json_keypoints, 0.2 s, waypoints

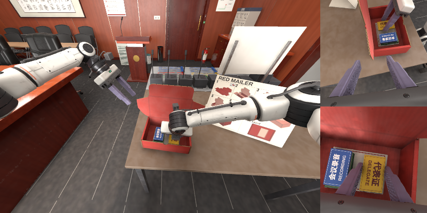R 492 -55 37, 40 -4 -91, -9 -100 0, 54. L 588 181 211, -5 -57 -82, -100 9 0, 64. Base. Head 3 42. Camera 154 5 548, 74 4 -67, 5 -100 0
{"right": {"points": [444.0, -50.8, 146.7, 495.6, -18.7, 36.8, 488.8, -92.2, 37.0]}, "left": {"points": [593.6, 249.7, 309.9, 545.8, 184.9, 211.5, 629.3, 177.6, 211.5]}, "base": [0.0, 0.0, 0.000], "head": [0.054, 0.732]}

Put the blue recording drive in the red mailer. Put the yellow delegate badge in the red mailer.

{"right": {"points": [444.1, -51.0, 140.2, 495.3, -23.5, 30.5, 489.8, -87.1, 30.5]}, "left": {"points": [593.5, 249.6, 310.0, 545.6, 184.9, 211.6, 629.2, 177.5, 211.6]}}
